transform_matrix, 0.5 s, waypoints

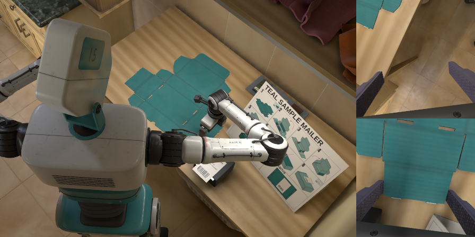R 325 -392 13, 0 0 -100, 79 -61 0, 124. L 415 156 136, 19 -16 -97, -97 12 -21, 128. Base. Camera -417 -262 1430, 49 1 -87, 6 -100 2
right matrix: 0.607 0.795 -0.001 0.325 0.795 -0.607 0.001 -0.392 0.000 -0.001 -1.000 0.013; gripper: 0.124
left matrix: -0.146 -0.972 0.186 0.415 -0.979 0.116 -0.165 0.156 0.139 -0.206 -0.969 0.136; gripper: 0.128
base: 0.000 0.000 0.000

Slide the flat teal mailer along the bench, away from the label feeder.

right matrix: 0.285 0.959 0.001 0.431 0.959 -0.285 -0.001 -0.302 0.000 0.002 -1.000 0.014; gripper: 0.122
left matrix: -0.144 -0.972 0.185 0.415 -0.980 0.113 -0.166 0.156 0.141 -0.205 -0.969 0.136
